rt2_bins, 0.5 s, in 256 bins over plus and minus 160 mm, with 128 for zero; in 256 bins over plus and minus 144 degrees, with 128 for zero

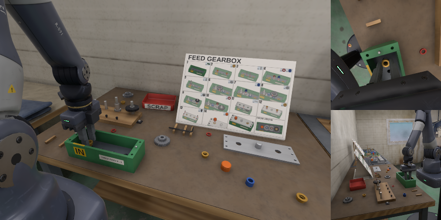R 321 74 46, 0 0 -100, 100 0 0, 21. Base. Camera -19 -273 394, 85 24 -48, 28 -96 2

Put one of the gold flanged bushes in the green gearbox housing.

0 128 127 115 128 128 128 255 128 128 128
